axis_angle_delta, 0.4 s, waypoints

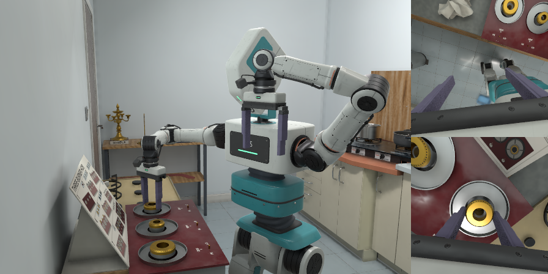R 369 -336 100, 0 0 -100, 21 -98 0, 69. L 286 200 415, 0 1 -100, 0 -100 -1, 128. Base. Camera 1086 923 638, -61 -77 -18, -78 62 -1

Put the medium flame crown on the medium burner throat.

right position: 0.0 0.0 0.0; gripper: 8.6
left position: 0.0 0.0 0.0
base: 0.0 0.0 0.0
